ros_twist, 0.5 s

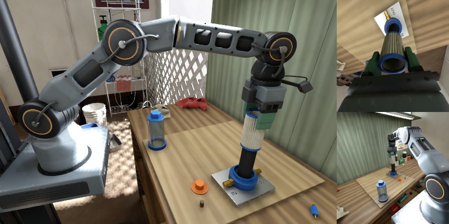R 628 -157 266, 0 0 -100, -11 -99 0, 56. Base. Camera 293 -525 497, 20 88 -43, 97 -22 -1

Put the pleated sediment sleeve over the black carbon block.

twist: {linear: {x: 0.002, y: -0.001, z: -0.025}, angular: {x: 0.02, y: 0.00, z: 0.00}}
gripper: {position: 0.047}
cmd_vel: {linear: {x: 0.000, y: 0.000}, angular: {z: 0.000}}
